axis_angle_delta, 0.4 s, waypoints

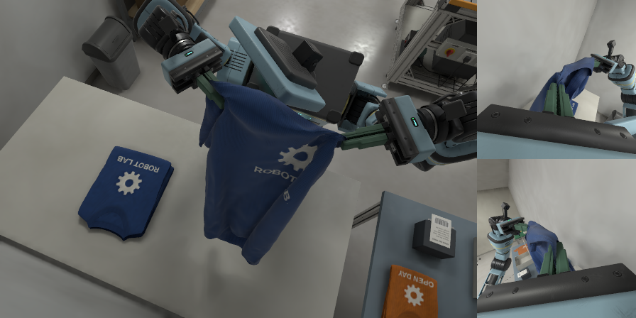R 528 -117 728, 50 87 -5, 87 -50 0, 3. L 525 121 729, 50 -85 -17, -86 -50 1, 3. Base. Camera 824 13 1159, -41 -12 -91, -37 93 4

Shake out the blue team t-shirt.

right position: 0.2 0.0 -0.1; rotation: 0.78 0.47 -0.42 0.1; gripper: 0.0
left position: 0.1 0.1 0.0; rotation: -0.89 0.28 0.37 0.1; gripper: 0.5
base: 0.1 0.0 0.0
